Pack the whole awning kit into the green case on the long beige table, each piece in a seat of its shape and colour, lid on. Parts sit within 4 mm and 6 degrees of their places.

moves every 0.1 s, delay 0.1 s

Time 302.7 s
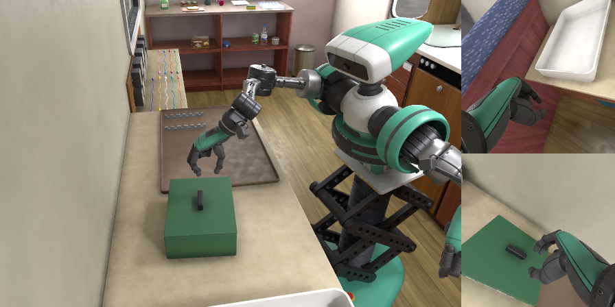C533 R485648463497600500400497494036t515521624i524572626m506572625r490541563l478540558e526614548 L607644369500600500550500587004t515467624i516439625m506457574r490460566l479461560e676654413

R519486532r500500502l501500501e496494529
R512490521e498497518
R506495510e499500508
R502499503e500499502
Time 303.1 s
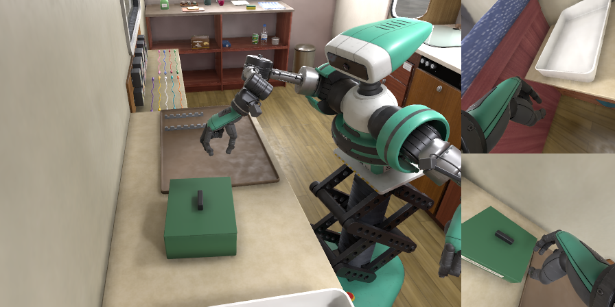C533 R492641477497600500400497494036t515521624i524572626m506572625r490541565l479539559e524611562 L607644369500600500550500587004t515467624i516439625m506457574r490460566l479461560e676654412

hold
hold
hold
hold
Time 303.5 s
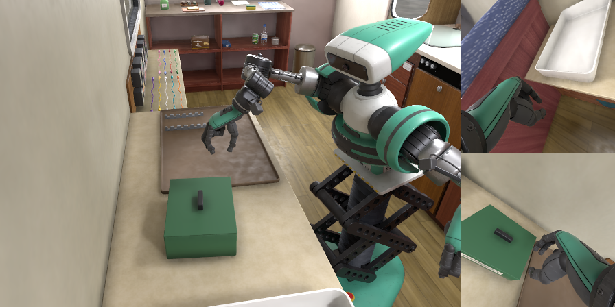C533 R493641477498600500400498494036t515521624i524572626m506572625r490541565l479539559e524610563 L607644369500600500550500587004t515467624i516439625m506457574r490460566l479461560e676654412

hold
hold
hold
hold
